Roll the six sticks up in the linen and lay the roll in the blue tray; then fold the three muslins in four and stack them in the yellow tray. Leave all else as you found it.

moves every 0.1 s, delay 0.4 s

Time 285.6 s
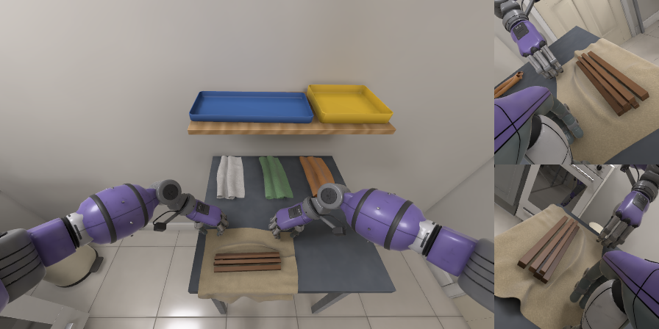C545 R531652323500600500400500500031t515524624i521569625m504569625r488570622e595577270 L470652325500600499400500500030t515476624i521430625m504431625r487430622e406576274 E500545

hold
R500502500
hold
hold
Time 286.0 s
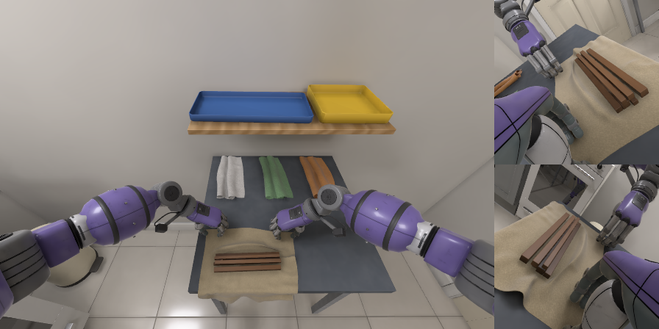C545 R532653323500600500400500500030t515524624i521569625m504569625r488570622e594578270 L470653326500600499400500500030t515476624i521430625m504431625r487430622e407577274 E500545

R499501500r499496500 L500501500t500498500i500501500r500504500
Rt500506499i500497500m500499500r499494500 L501501500t501493499i500504500m500502500r500505500
R498502500t501511498i500494499m500497499r500495500 L502501501t501488497i500507498m500503499
R498501500t501514497i500493498m500496499 L502501500t501487497i500508498m500504499r500503500
R498501500i500494498m500496499r500498500 L501501500t501490498r500503500
R498501500t500506499m500497500r500498500 L502500500m500503500
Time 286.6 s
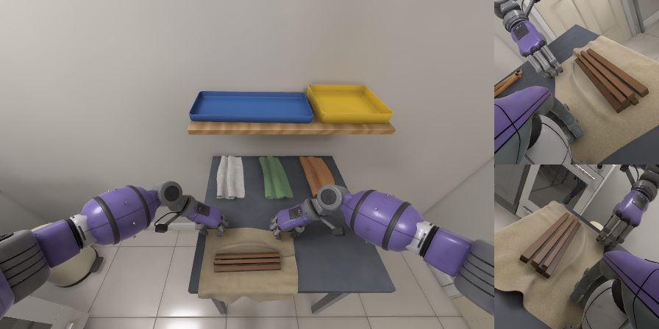C545 R531653324500600500400500500030t515524624i521569625m504569625r487568622e594578270 L470653326500600499400500500029t515475624i521431625m504431625r487433622e407577274 E500545

R498500500t500504499i500497500m500497500r500497500 Lt500497499i500502500m500503500r500502500
R498500500 L502500500t500497499i500503500m500503500r500502500
R498500500t500503499i500497500m500497500r500497500 L502500500m500503500r500503500
R498500500t500502500 L502500500t500498500i500502500
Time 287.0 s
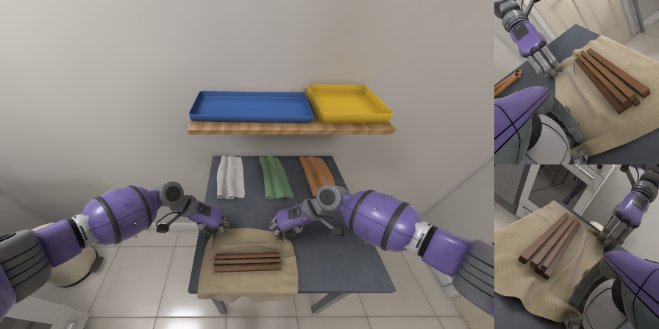C545 R531654323500600500400500500010t516538621i521562623m504565624r487564622e593578270 L471654326500600499400500500009t516461621i521440623m504435624r487437622e407577274 E500545

R498500500t500502500i500498500m500498500r500498500 L502500500t500498500i500502500m500502500r500502500
R498500500t500502500i500498500m500498500r500498500 L502500500t500498500i500502500m500502500r500502500
R498500500t500502500i500498500m500498500r500498500 L502500500t500497500i500503500m500502500r500502500
R498500500t500502500i500498500m500498500r500498500 L502500500t500497499m500502499r500502500
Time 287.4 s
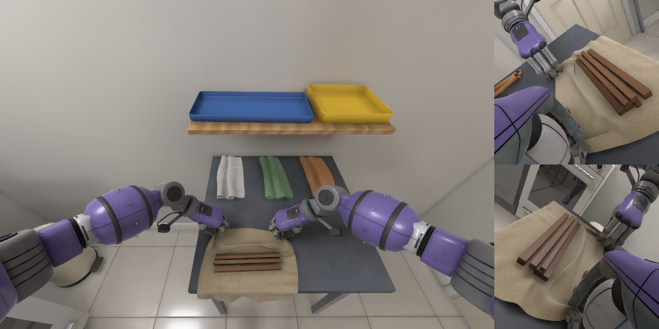C545 R530654323500600500400500500004t516542620i521559623m504562624r488561622e593578271 L472654326500600499400500500002t517458620i521442623m504438624r487440622e408577274 E500545

R498500500t500503500i500497500m500498500r500498500 L502501500t500496499i500504499m500503500r500502500
Ri499496499m500498500r500498500 L502501500r500502500
R499500500t500504499m500498500r500498500 Lt500496499i499504499
Rt500505499i500495499m500498500r500498500 Lt500495499i499505499m500501500r500502500
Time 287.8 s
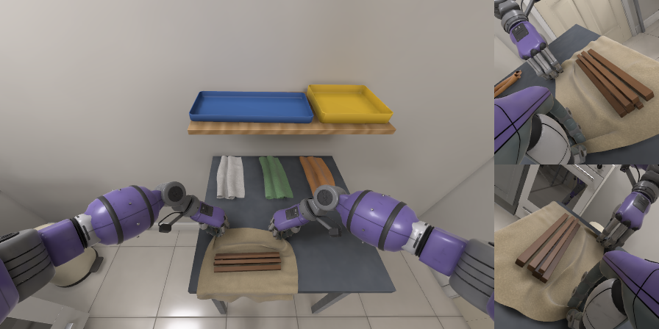C545 R529654323500600500400500500000t516543621i521557624m504559624r488558622e593578271 L472654326500600499400500500000t516457621i521443624m504441624r487442622e408577275 E500545

Rr500498500
Rt501505498m500498499r500498500 Lt500494498i500506498m500502499r500502500
R500501500t501506498i499494498m500498500r500498500 L500501500
Rm500498500
Lm500501500
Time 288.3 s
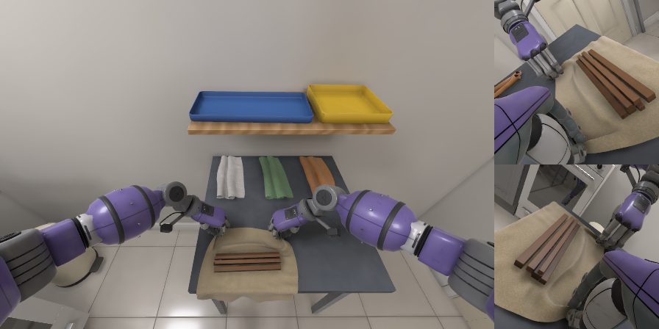C545 R528654323500600500400500500000t516543621i520557624m504557624r488556622e592578271 L473654326500600500400500500000t516457621i521443624m504443624r487445622e408577275 E500545

Rt501507498i500493498r500499500
hold
R500500501m500498499 L500500501
R500500502r500499500 L500500501501500500500
R500499503501500500500t501508497 L499499502502500500500t500494498
R500497505502500500500 L499497503502500500500
R501497506503500500500 L499496505502500500500r500501500
R501497508 L499497507503500500500i499507498m500501500
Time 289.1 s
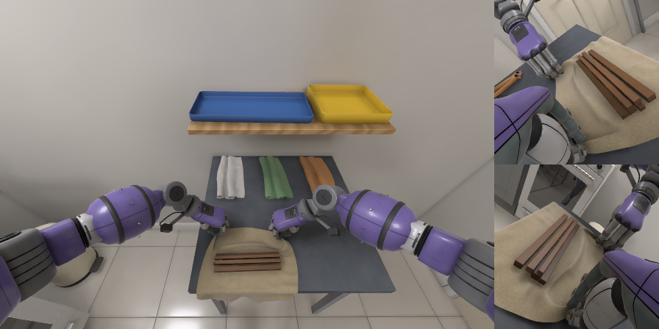C545 R528653324500600500400500500000t516544622i521556625m504554624r488552622e592578271 L473654326500600499400500500000t516456622i521443625m504445624r487447622e409577275 E500545

R500498509502500500500 L499498508t500494498
R499499511502500500500 L500499510502500500500t500493498
R500500512503500500500i499492498 L500500511502500500500m500502499
R500500512 L500500511503500500500i500508497r500501500
